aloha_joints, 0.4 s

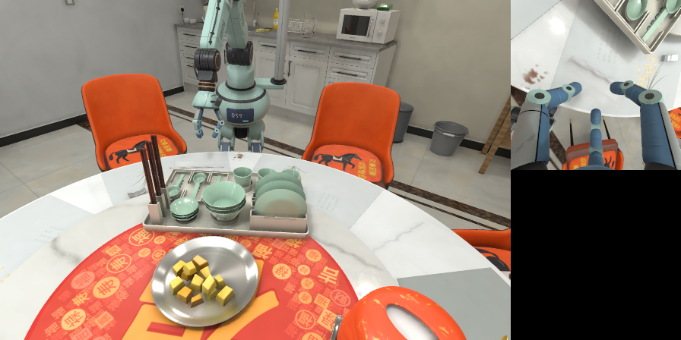R joints 11 25 101 5 24 71, 553 -111 122, 34 -6 -94, 5 -99 8, 49, tips 0 -33 147, 28 16 147, -28 16 146. Torso joints 205. Base. Camera 1498 46 569, -84 2 -54, 2 100 2
[0.194, 0.436, 1.755, 0.087, 0.428, 1.244, 0.35, 0.000, -0.033, 0.147, 0.028, 0.016, 0.147, -0.028, 0.016, 0.146, 0.205, 0.000, 0.000, 0.000]

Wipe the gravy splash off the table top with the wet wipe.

[0.255, 0.675, 1.368, 0.057, 0.894, 1.353, 0.35, 0.000, -0.033, 0.147, 0.029, 0.016, 0.146, -0.028, 0.016, 0.146, 0.205, 0.000, 0.000, 0.000]
